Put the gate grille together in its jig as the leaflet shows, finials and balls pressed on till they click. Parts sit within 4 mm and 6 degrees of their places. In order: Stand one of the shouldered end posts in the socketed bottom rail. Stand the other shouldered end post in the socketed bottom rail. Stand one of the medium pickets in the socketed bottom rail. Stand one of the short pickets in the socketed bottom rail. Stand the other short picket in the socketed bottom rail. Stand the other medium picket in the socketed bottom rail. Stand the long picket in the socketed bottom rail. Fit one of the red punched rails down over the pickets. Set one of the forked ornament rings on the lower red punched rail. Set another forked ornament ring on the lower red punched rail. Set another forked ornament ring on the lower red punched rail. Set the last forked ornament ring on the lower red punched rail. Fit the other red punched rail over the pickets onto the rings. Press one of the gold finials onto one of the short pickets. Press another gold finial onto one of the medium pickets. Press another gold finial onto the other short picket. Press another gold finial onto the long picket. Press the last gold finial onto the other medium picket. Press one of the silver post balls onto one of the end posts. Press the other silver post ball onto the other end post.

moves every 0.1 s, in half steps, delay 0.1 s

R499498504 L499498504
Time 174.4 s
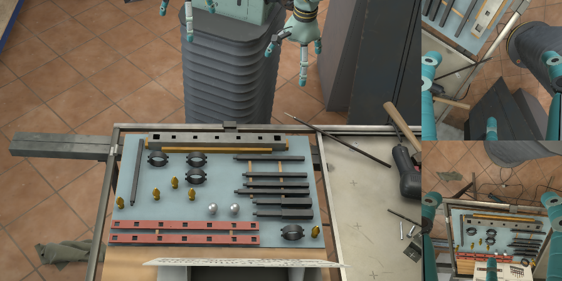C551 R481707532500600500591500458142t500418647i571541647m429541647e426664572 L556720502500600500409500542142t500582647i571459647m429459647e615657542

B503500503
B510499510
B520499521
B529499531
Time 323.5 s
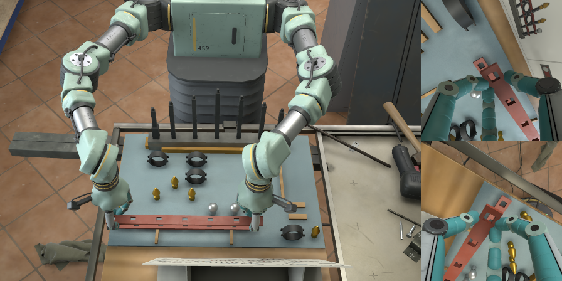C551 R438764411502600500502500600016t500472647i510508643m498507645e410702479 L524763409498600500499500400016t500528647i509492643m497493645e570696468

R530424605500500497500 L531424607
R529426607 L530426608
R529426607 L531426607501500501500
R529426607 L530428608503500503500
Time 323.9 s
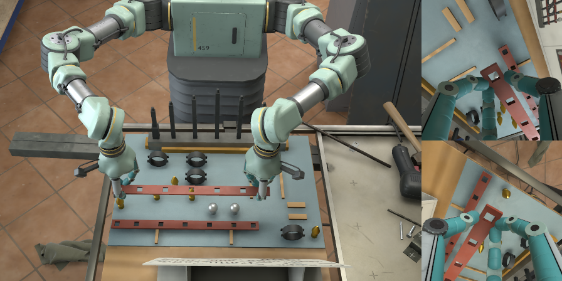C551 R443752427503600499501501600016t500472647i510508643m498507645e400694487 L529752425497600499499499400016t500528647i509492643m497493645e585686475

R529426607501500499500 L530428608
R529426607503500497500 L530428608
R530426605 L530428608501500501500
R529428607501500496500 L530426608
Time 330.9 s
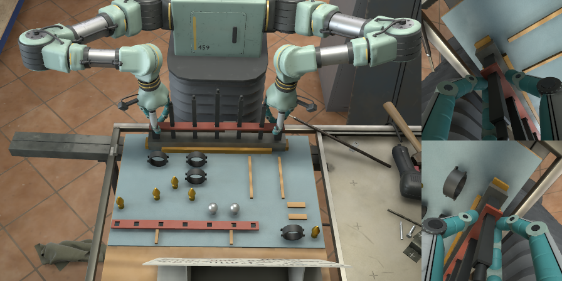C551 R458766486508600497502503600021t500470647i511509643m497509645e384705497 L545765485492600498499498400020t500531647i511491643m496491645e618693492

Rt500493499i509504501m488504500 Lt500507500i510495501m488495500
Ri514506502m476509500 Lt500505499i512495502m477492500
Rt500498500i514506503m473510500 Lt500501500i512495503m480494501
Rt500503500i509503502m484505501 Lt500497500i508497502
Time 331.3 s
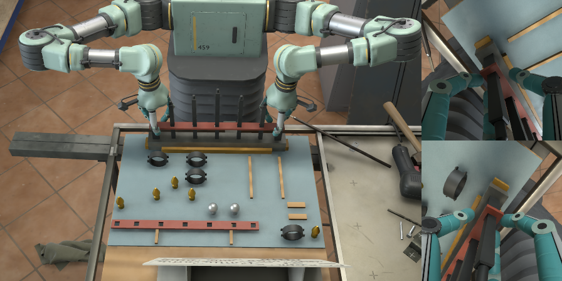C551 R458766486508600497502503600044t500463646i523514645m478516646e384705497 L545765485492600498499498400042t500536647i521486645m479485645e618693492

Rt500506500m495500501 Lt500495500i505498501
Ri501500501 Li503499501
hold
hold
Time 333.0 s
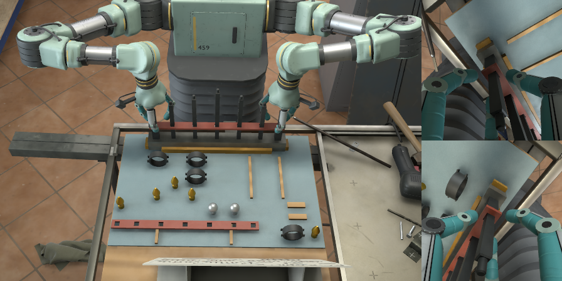C551 R455761486508600497502503600046t500469646i527515647m473516646e382702500 L548761485492600498499498400046t500531647i527484647m474484646e622691497

R438422505 L565418501e550474578
R442412500 L564406497
R450410492i499500500 L560402488
R469424471501500501500t500504499i495497498m505497498 L560410471500502497500
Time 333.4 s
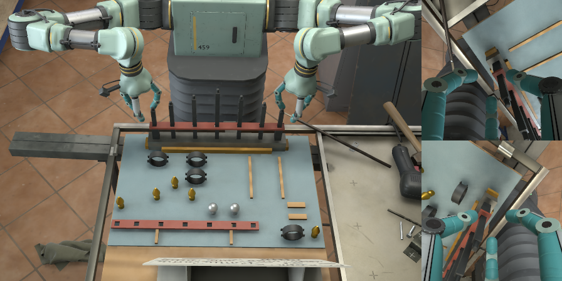C551 R446749486508600497502503600046t500469646i527515647m473516646e375697510 L558747484492600497499497400046t500531647i527484647m474484646e630687509

R489448448502500504500t500501500i499499500m502499500 L564424450501504496500
R509484426503500506500t500504499i495497498m505497498 L570440426503506494500
R527516416502500507500t500499501i501501501m499500501 L575454409503506494500
R543550425502500507500 L579460399501506493500
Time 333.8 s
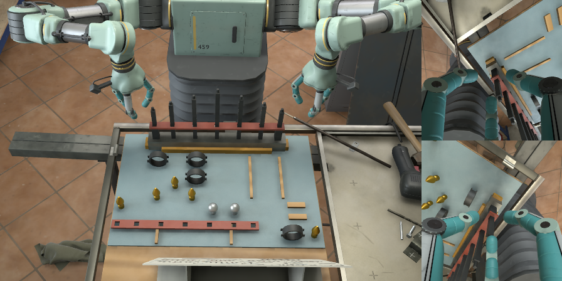C551 R446743476506600498502501600038t500472646i523513646m477513645e379693507 L569736474494600499497499400046t500531647i527484647m474484646e631685514

R553574443502500507500m498501501 L579464396500506492500
R557592466502500507500e555534430 L578464397500506492500e473468480
R555600483500500506500 L575464403500506492500
R542594493500500506500 L567468415500504492500
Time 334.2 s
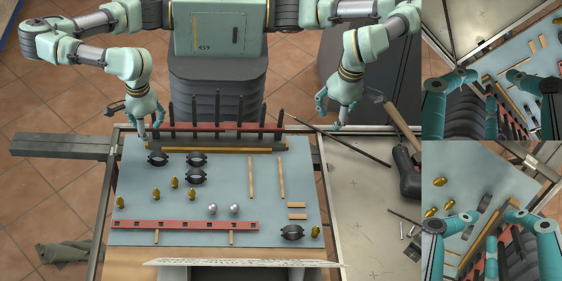C551 R454757468502600500501500600042t500471647i525514647m475514646e388698495 L582731457497600500494500400046t500531647i527484647m474484646e628681512

R530580498 L555472430500504494500
R516552501 L534482455
hold
hold
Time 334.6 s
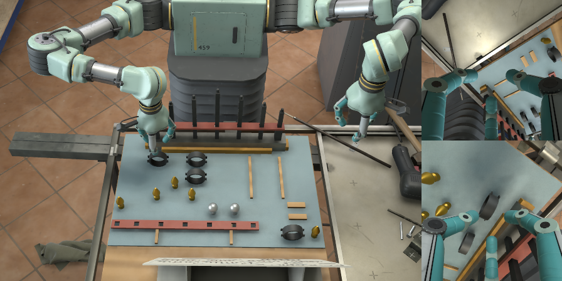C551 R458768467500600500502500600042t500471647i525514647m475514646e392703490 L589728448499600501492501400046t500531647i527484647m474484646e625678509

hold
L499496504499500499500
R499498501
L499498501
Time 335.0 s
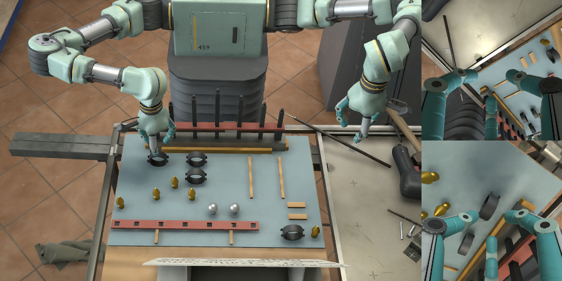C551 R458768467500600500501500600042t500471647i525514647m475514646e392703490 L589728448500600500492500400046t500531647i527484647m474484646e625678509

hold
R497500500 L497498500
L496498502
hold
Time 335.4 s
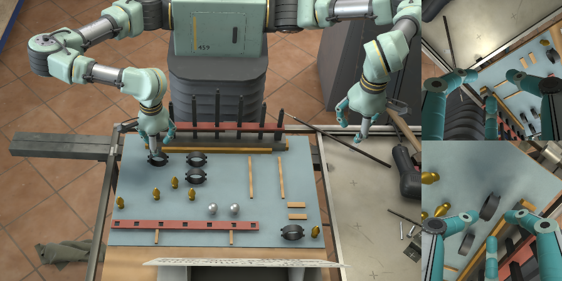C551 R458768467500600500501500600042t500471647i525514647m475514646e392704490 L589728447500600500492500400046t500531647i527484647m474484646e624678508

hold
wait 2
R499508504
R497520506
R497536506
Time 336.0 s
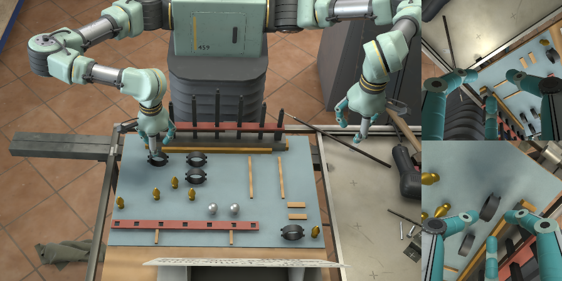C551 R458769467500600500501500600042t500471647i525514647m475514646e391704490 L589728447500600500492500400046t500531647i527484647m474484646e624678508

R497542506
R499544504
R499542504
R499534501
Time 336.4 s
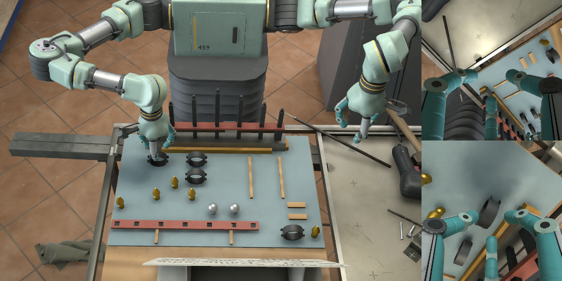C551 R458775468500600500501500600042t500471647i525514647m475514646e391709490 L589728447500600500492500400046t500531647i527484647m474484646e624678508

R500528503500498500500
R499516501
hold
hold
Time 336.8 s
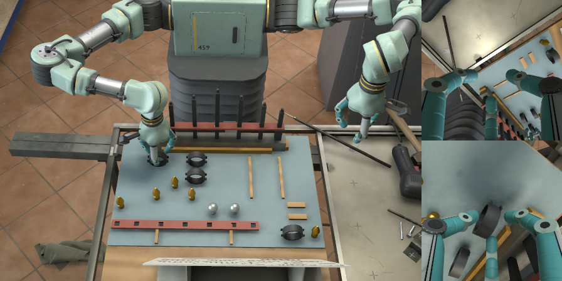C551 R458780468500600500501500600042t500471647i525514647m475514646e391711489 L589728447500600500492500400046t500531647i527484647m474484646e624678508

Rt500505500i496498500m503498500
Rt500506500i496497500m504498500
Rt500506500i495497500
R499498501t500506500i495497500m504498500
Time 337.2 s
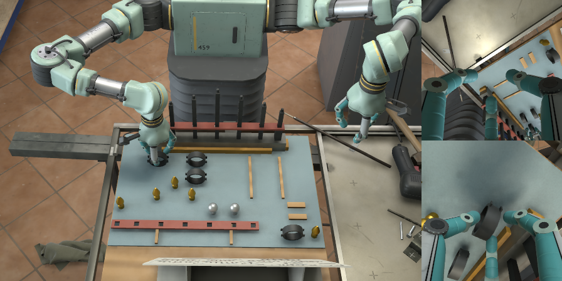C551 R458780468500600500501500600035t500475647i522513647m477513646e391711489 L589728447500600500492500400046t500531647i527484647m474484646e624678508

Rt500506500i495497500m504498500
Rt500506500i495497500m504498500
Rt500506500i495497500m504498500
Rt500506500i495497500m504498500
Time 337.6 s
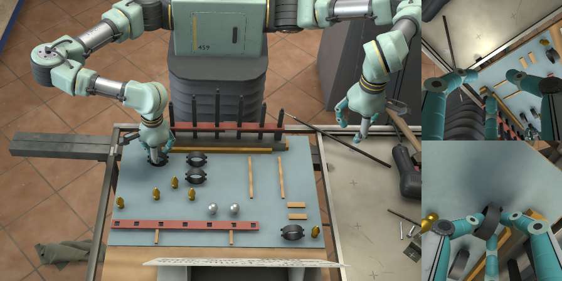C551 R458780467500600500501500600023t500482647i517509647m481511646e391711489 L589728447500600500492500400046t500531647i527484647m474484646e624678508

Rt500506500i495497500
Rt500501499i495497499m504498500
Ri495497499m504497500
Ri495496499m504497500
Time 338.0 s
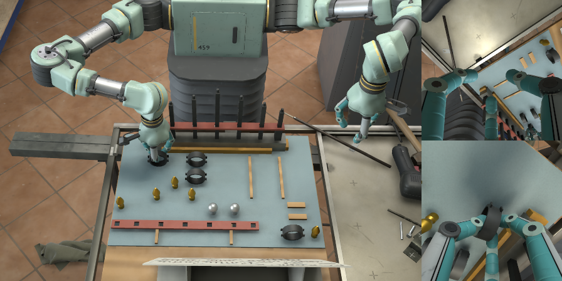C551 R458780467500600500501500600014t500486647i511507647m485509647e391711489 L589728447500600500492500400046t500531647i527484647m474484646e624678508

Ri496497500m504497500
Ri496497500m504497500
Ri496497500m505497500
Ri496497499m505497499
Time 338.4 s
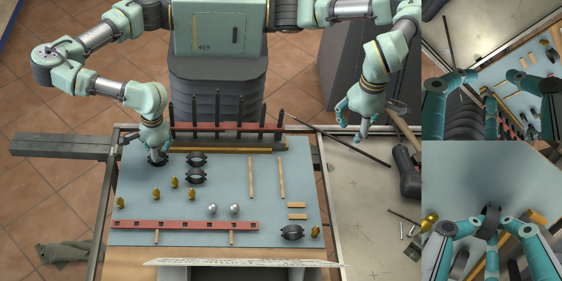C551 R458780467500600500501500600008t500485646i507505647m489507647e391711489 L589728447500600500492500400046t500531647i527484647m474484646e624678508

Rm505497499
Rm505496499
Rt500503499i495497497m504497497
Rm504497497
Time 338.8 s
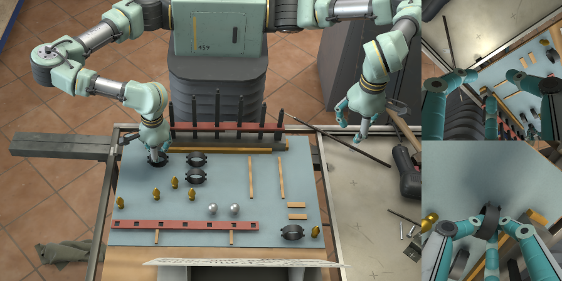C551 R458780467500600500501500600005t500484646i506503647m493504647e391711489 L589728447500600500492500400046t500531647i527484647m474484646e624678508

Rt500504499i494497497m504497497
hold
hold
hold
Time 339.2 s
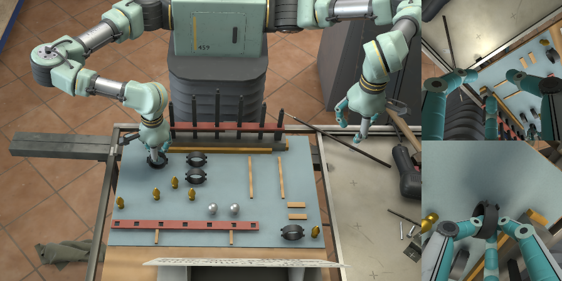C551 R458780467500600500501500600002t500487646i505502646m492503646e391711489 L589728447500600500492500400046t500531647i527484647m474484646e624678508

R500496503
Rm505498498
R502496504
hold
R499496504t500502499
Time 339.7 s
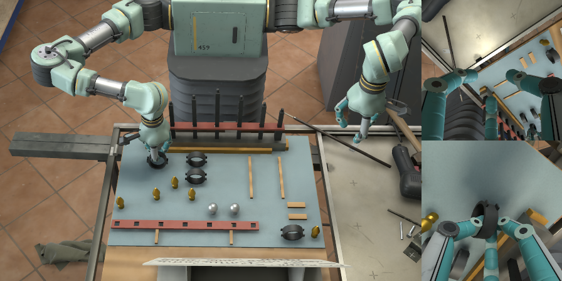C551 R458780468500600500501500600002t500487646i505502647m492503647e392711489 L589728447500600500492500400046t500531647i527484647m474484646e624678508

hold
hold
hold
R499486501
R500472503
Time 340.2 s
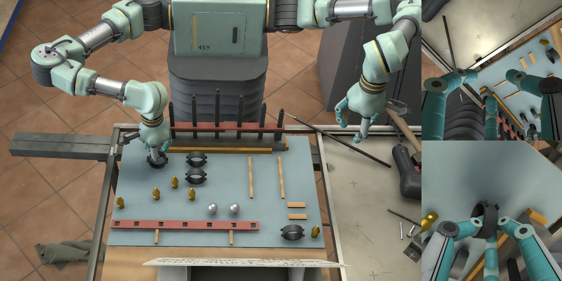C551 R458780468500600500501500600002t500487646i505502647m492503647e391711489 L589728447500600500492500400046t500531647i527484647m474484646e624678508

R500446503
R503424503
R509400503
R517388505500500497500
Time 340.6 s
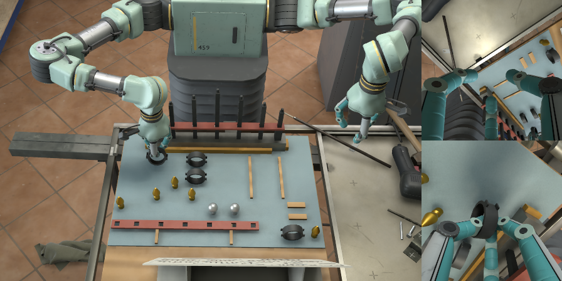C551 R458772468500600500501500600002t500487646i505502647m492503647e392705490 L589728447500600500492500400046t500531647i527484647m474484646e624678508

R530378509501500496500
R541378514503500494500
R549380524501500493500
R552384535503498491500
